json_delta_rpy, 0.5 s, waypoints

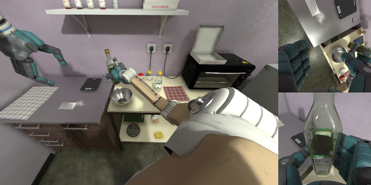R 734 -404 217, 92 -12 -37, -9 -99 10, 55, tips 0 -47 180, 43 33 183, 14 34 183, -14 33 183, -43 33 183. L 684 -54 394, 14 -26 -95, 35 -89 30, 95, tips 0 62 180, 43 -59 183, 14 -59 183, -14 -59 183, -43 -59 183. Camera 84 -63 641, 53 -51 -68, -69 -72 0

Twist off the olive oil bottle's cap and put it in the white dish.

{"right": {"position": {"x": -45.5, "y": -186.3, "z": -40.0}, "rotation": {"roll": 3.4, "pitch": -1.7, "yaw": -31.8}, "grip": 0.26, "thumb": {"thumb_x": 0.0, "thumb_y": 25.7, "thumb_z": -5.3}, "index": {"index_x": 0.0, "index_y": -10.6, "index_z": -2.9}, "middle": {"middle_x": 0.0, "middle_y": -12.3, "middle_z": -3.0}, "ring": {"ring_x": 0.0, "ring_y": -12.3, "ring_z": -3.0}, "little": {"little_x": 0.0, "little_y": -12.3, "little_z": -3.0}}, "left": {"position": {"x": -0.3, "y": 0.2, "z": 0.2}, "thumb": {"thumb_x": 0.0, "thumb_y": -0.7, "thumb_z": 0.0}, "index": {"index_x": 0.0, "index_y": 0.0, "index_z": 0.5}, "middle": {"middle_x": 0.0, "middle_y": 0.0, "middle_z": 0.5}, "ring": {"ring_x": 0.0, "ring_y": 0.0, "ring_z": 0.5}, "little": {"little_x": 0.0, "little_y": 0.0, "little_z": 0.5}}}
